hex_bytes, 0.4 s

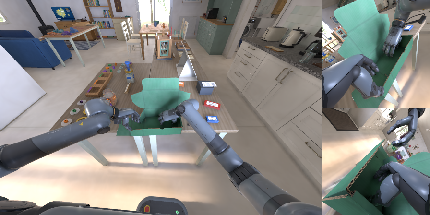R 40 580 437, -6 96 28, -100 -4 -5, 53, tips 16 11 124, 27 81 125, 6 81 125, -16 81 121. L -156 491 356, 17 98 -9, -45 -1 -89, 44, tips 17 -16 123, 26 -77 124, 6 -77 124, -15 -78 121. Base. Head 4 45. Camera 1421, 0 71 70, 100 0 0

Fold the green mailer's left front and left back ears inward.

80080080080080080099B8018207F38008008008008008008008008008008378298927A0518833800800800800800800800800800800800800800800800800800
